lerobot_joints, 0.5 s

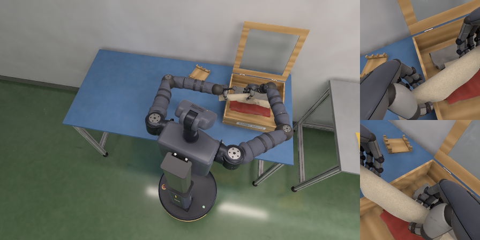R joints 85 41 -89 73 110 -57 -7, 627 -165 1009, -27 21 -94, 78 62 -8, 31, tips 15 20 125, 21 68 126, 4 63 126, -13 60 122, -28 58 109. L joints 82 19 -86 100 47 -81 107, 563 -40 1012, 2 -33 -94, -95 -29 8, 32, tips 19 -18 125, 21 -67 126, 4 -64 126, -13 -60 122, -28 -59 109. Torso joints 735. Base. Camera -357 -185 2341, 40 24 -88, 44 -90 -4
{"right_j1.pos": 85.4, "right_j2.pos": 41.0, "right_j3.pos": -89.1, "right_j4.pos": 72.6, "right_j5.pos": 110.1, "right_j6.pos": -57.0, "right_j7.pos": -7.1, "right_grip.pos": 32, "right_thumb_x.pos": 14.9, "right_thumb_y.pos": 19.6, "right_thumb_z.pos": 125.1, "right_index_x.pos": 21.2, "right_index_y.pos": 67.7, "right_index_z.pos": 126.2, "right_middle_x.pos": 3.7, "right_middle_y.pos": 63.1, "right_middle_z.pos": 125.7, "right_ring_x.pos": -12.9, "right_ring_y.pos": 59.6, "right_ring_z.pos": 121.7, "right_little_x.pos": -27.6, "right_little_y.pos": 58.4, "right_little_z.pos": 109.1, "left_j1.pos": 81.7, "left_j2.pos": 18.6, "left_j3.pos": -86.5, "left_j4.pos": 100.0, "left_j5.pos": 47.2, "left_j6.pos": -81.1, "left_j7.pos": 107.0, "left_grip.pos": 33, "left_thumb_x.pos": 18.8, "left_thumb_y.pos": -18.4, "left_thumb_z.pos": 124.8, "left_index_x.pos": 21.3, "left_index_y.pos": -66.9, "left_index_z.pos": 126.1, "left_middle_x.pos": 4.3, "left_middle_y.pos": -63.8, "left_middle_z.pos": 125.6, "left_ring_x.pos": -12.9, "left_ring_y.pos": -59.8, "left_ring_z.pos": 121.9, "left_little_x.pos": -27.6, "left_little_y.pos": -58.7, "left_little_z.pos": 109.3, "t1.pos": 735.2, "forward.pos": 0.0, "left.pos": 0.0, "turn_left.pos": 0.0}

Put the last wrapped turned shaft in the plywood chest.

{"right_j1.pos": 85.5, "right_j2.pos": 41.1, "right_j3.pos": -89.1, "right_j4.pos": 72.8, "right_j5.pos": 110.1, "right_j6.pos": -57.0, "right_j7.pos": -7.1, "right_grip.pos": 16, "right_thumb_x.pos": 15.9, "right_thumb_y.pos": 39.6, "right_thumb_z.pos": 121.1, "right_index_x.pos": 20.3, "right_index_y.pos": 56.2, "right_index_z.pos": 123.1, "right_middle_x.pos": 4.2, "right_middle_y.pos": 58.1, "right_middle_z.pos": 123.7, "right_ring_x.pos": -12.6, "right_ring_y.pos": 57.8, "right_ring_z.pos": 120.7, "right_little_x.pos": -27.5, "right_little_y.pos": 58.4, "right_little_z.pos": 109.1, "left_j1.pos": 81.8, "left_j2.pos": 18.7, "left_j3.pos": -86.4, "left_j4.pos": 100.2, "left_j5.pos": 47.2, "left_j6.pos": -81.1, "left_j7.pos": 106.9, "left_grip.pos": 18, "left_thumb_x.pos": 16.8, "left_thumb_y.pos": -41.9, "left_thumb_z.pos": 119.5, "left_index_x.pos": 20.9, "left_index_y.pos": -53.8, "left_index_z.pos": 122.3, "left_middle_x.pos": 4.6, "left_middle_y.pos": -57.0, "left_middle_z.pos": 123.0, "left_ring_x.pos": -12.0, "left_ring_y.pos": -56.5, "left_ring_z.pos": 120.4, "left_little_x.pos": -27.5, "left_little_y.pos": -58.6, "left_little_z.pos": 109.3, "t1.pos": 735.4, "forward.pos": 0.0, "left.pos": 0.0, "turn_left.pos": -3.5}
